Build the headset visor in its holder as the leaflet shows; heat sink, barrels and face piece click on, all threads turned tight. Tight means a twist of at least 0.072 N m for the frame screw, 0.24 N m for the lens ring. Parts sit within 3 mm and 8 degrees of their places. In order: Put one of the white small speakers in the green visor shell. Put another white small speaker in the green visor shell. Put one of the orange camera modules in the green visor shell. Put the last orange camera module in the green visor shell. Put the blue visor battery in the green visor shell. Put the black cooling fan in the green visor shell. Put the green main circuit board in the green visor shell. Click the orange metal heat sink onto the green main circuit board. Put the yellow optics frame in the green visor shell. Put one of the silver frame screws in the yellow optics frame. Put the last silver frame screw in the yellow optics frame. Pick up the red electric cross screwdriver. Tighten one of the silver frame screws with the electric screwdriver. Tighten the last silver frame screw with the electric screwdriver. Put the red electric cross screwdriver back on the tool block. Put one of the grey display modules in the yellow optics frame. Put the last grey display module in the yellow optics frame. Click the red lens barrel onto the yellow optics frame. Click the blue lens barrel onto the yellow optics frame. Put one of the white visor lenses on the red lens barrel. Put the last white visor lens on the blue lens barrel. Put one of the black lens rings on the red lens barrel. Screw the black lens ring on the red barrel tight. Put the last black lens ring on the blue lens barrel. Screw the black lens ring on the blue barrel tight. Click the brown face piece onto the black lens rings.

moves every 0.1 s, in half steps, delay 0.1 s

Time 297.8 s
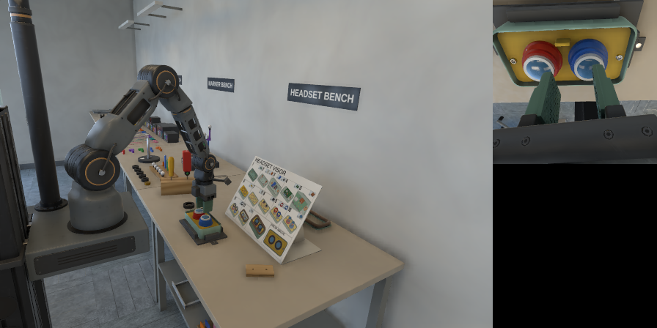C517 R463631516500600501574500432040e433510480

R457502591500416500500
R457504591500416500500
R457504593500416500500
R457506593501416502500
R457506591501416502500
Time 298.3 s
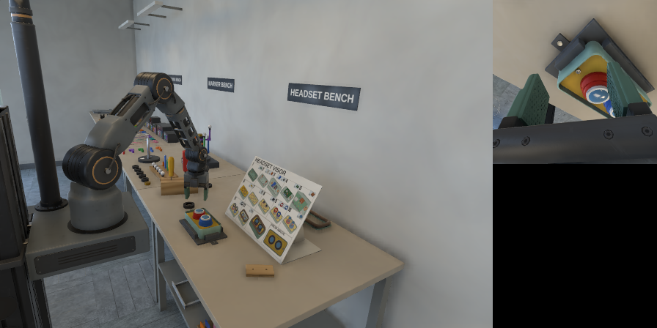C517 R451632542500600500600500507069e426517493

R457504591502416499500
R458506588502420499500
R461516578501428502500
R470528563501442502500
R486536535500468500500
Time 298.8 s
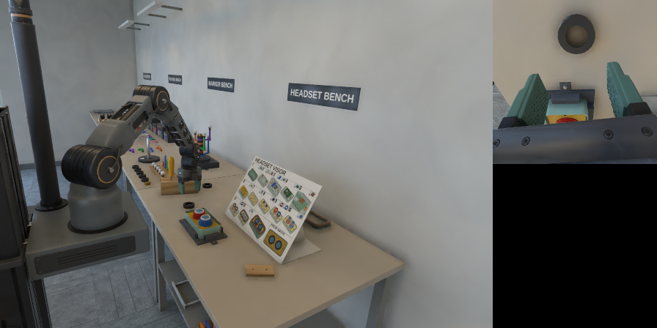C517 R440636564499600500571501570069e420528505

R496538511
R502526499
hold
hold
hold
R500518500
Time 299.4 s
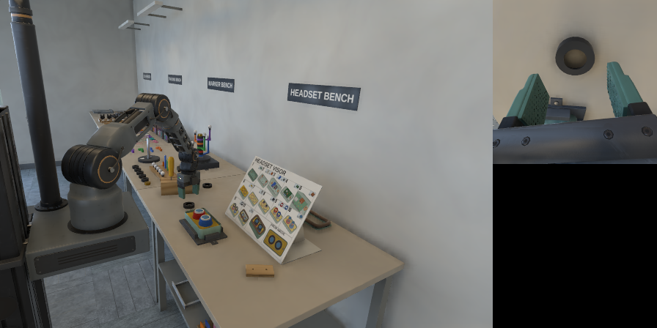C517 R440641566499600500568500573069e420533507

R498536501502498499500
R498542501
R500540500500500500500
R502534499
R500528500
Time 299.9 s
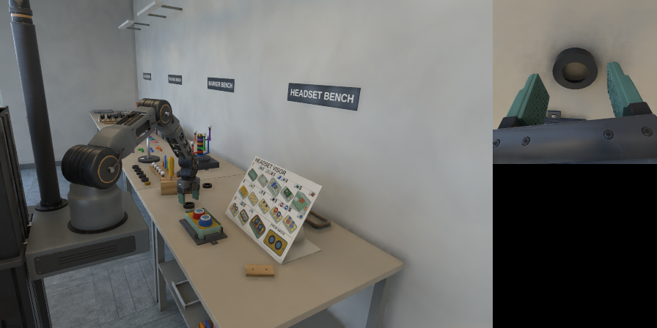C517 R440651566499600501568500574069e421540510

R500516500
R500506500
hold
hold
R500500500500500500478
hold
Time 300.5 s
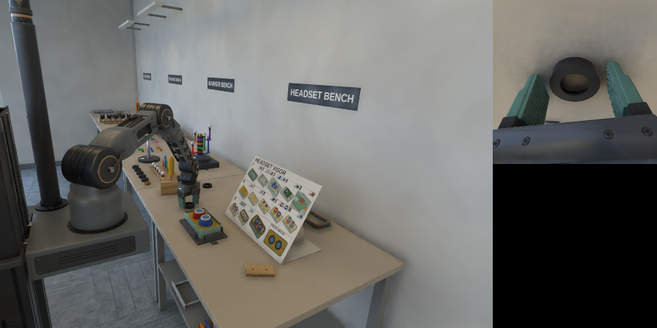C517 R440654566499600501568500574069e422541510

hold
hold
hold
hold
hold
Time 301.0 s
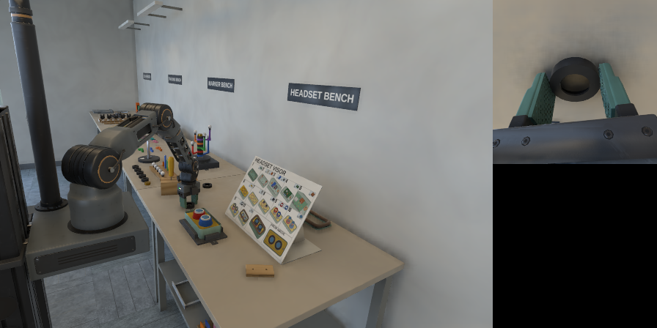C517 R440654566499600501568500574053e422541510

hold
R503472492500494500500
R509442478500484500500
R521424450499462498500
R530420426496440497500
R535422415496430497500
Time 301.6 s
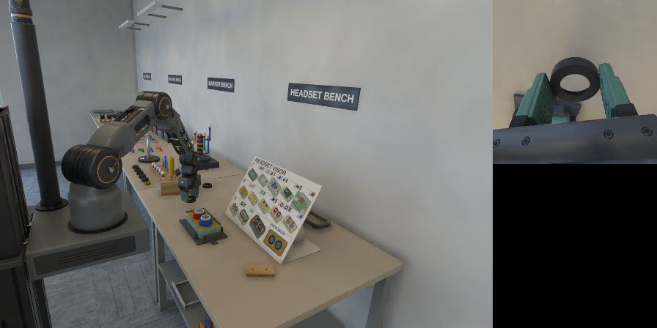C517 R444639556501600500545499589053e422526502

R538428407498424496500
R543450398497418495500
R546474395497412495500
R544498395500412496500
R540514406500422496500
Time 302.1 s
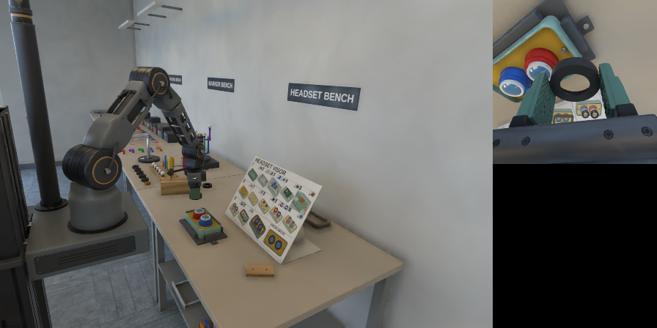C517 R456628529505600503468499595053e426509485

R524530442501452497500
R509540478499480498500
R502528495499494498500
R500508500
hold
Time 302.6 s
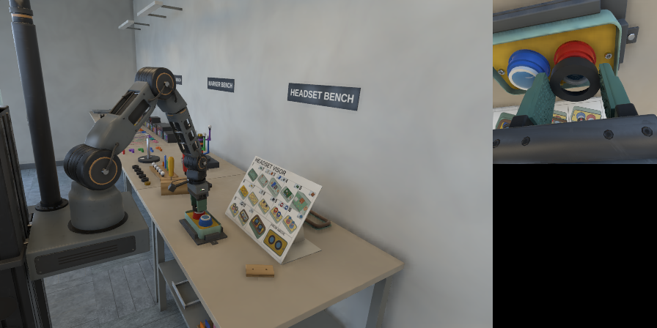C517 R459634521506600504448500585053e430511484

hold
hold
hold
R500508500
R500516500
R500514500
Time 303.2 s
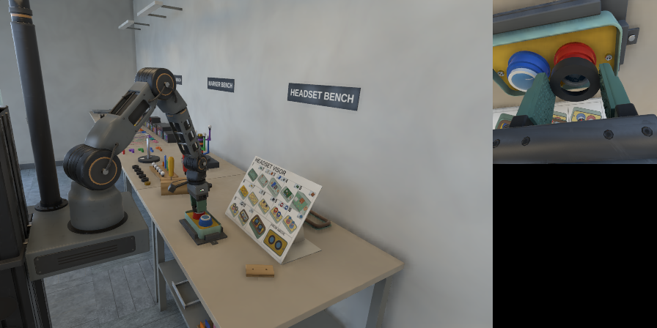C517 R459636521506600504448500585053e431512485

R500508500
R501504502
R503502501499500503500
R502502499496500506500
R500502500496500506500
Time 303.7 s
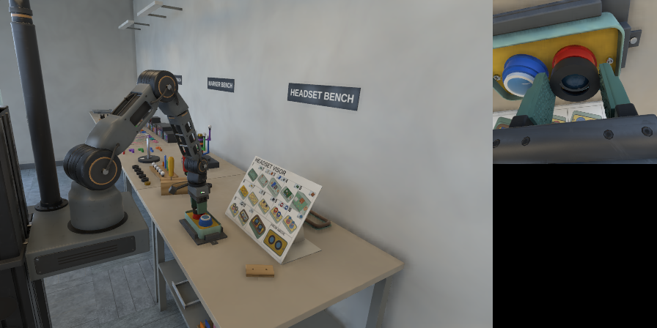C517 R459637521504600503448500585053e432514486

R500504500496500506500
R500504500496500506500
hold
hold
R500500500500516500500
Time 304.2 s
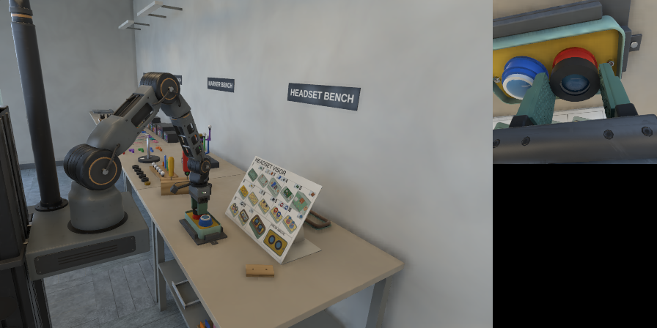C517 R459638521500600500448500585053e433515486

R500500500500538500500
R500500500501572502500
R500500500501602502500
R500500500500616500500
R500500500500618500500
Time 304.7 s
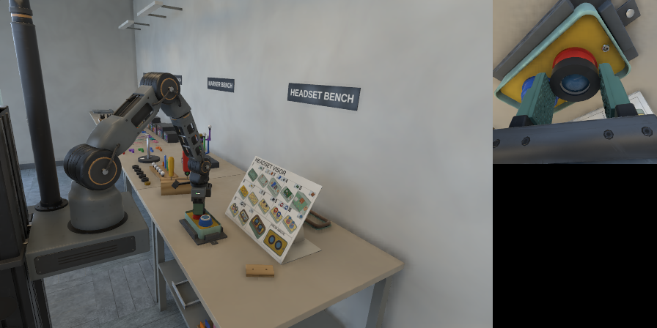C517 R459638521500600501519499598053e433515486

R500500500501616502500
R500500500501616502500
R500500500500618500500
R500500500498618501500
R500500500498618501500
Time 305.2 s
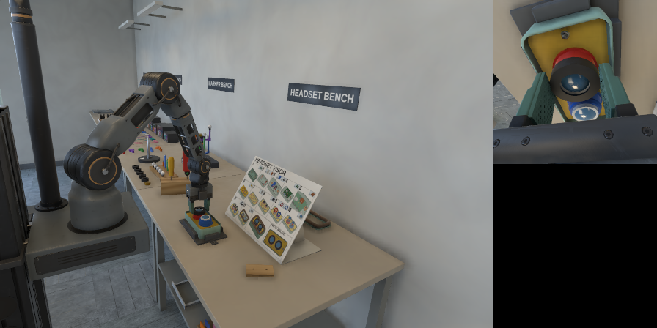C517 R459638521500600501597500525053e433515486

R500500500500616500500
R500500500501618502500
R500500500501618502500
R500500500501618502500
R500500500501618502500
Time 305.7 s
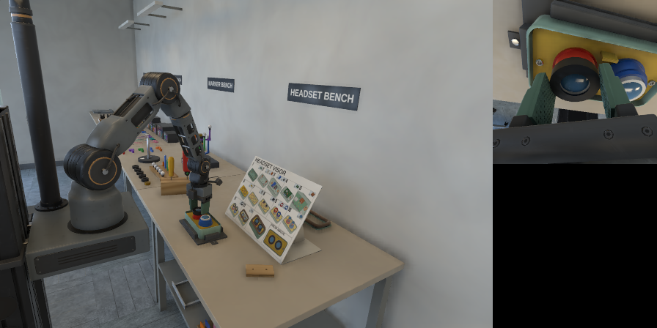C517 R459638521500600501565501424053e433515486

R500500500501618502500
R500500500501620502500
R500500500501618502500
R500500500501618502500
R500500500501618502500
